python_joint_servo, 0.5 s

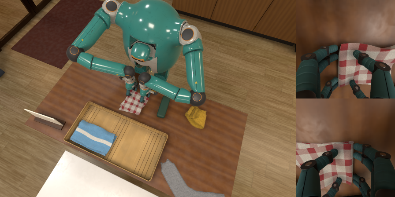R joints 87 32 -92 119 73 -75 -68, 286 -10 818, 0 0 -100, -100 7 0, 34, tips 0 -26 145, 12 25 146, -12 25 146. L joints 66 44 -74 128 -117 91 92, 293 92 817, 2 1 -100, 100 -7 2, 34, tips 0 26 145, 12 -25 146, -12 -25 146. Torso joints 478. Base. Camera 766 326 1878, -40 -18 -90, -41 91 0
right.servo_j([1.521, 0.552, -1.599, 2.072, 1.272, -1.308, -1.194])
right.gripper.move(0.034)
right.move_thumb(0.000, -0.026, 0.145)
right.move_index(0.012, 0.025, 0.146)
right.move_middle(-0.012, 0.025, 0.146)
left.servo_j([1.145, 0.768, -1.289, 2.229, -2.039, 1.586, 1.599])
left.gripper.move(0.034)
left.move_thumb(0.000, 0.026, 0.145)
left.move_index(0.012, -0.025, 0.146)
left.move_middle(-0.012, -0.025, 0.146)
torso.move(0.478)
base.move(0.000, 0.000, 0.000)

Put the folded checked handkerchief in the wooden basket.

right.servo_j([1.521, 0.559, -1.597, 2.057, 1.280, -1.303, -1.218])
right.gripper.move(0.021)
right.move_thumb(0.000, -0.020, 0.146)
right.move_index(0.012, 0.018, 0.147)
right.move_middle(-0.012, 0.018, 0.147)
left.servo_j([1.150, 0.768, -1.286, 2.211, -2.035, 1.581, 1.586])
left.gripper.move(0.020)
left.move_thumb(0.000, 0.019, 0.145)
left.move_index(0.012, -0.018, 0.147)
left.move_middle(-0.012, -0.019, 0.146)
